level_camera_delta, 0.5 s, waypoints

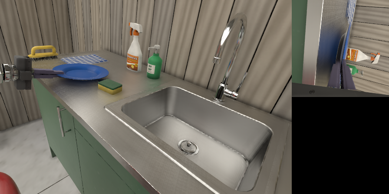R -375 299 710, 67 22 71, 15 -98 17, 3. Camera 1243, 5 47 88, 99 -10 0

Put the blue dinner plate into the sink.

R501477499500500500497
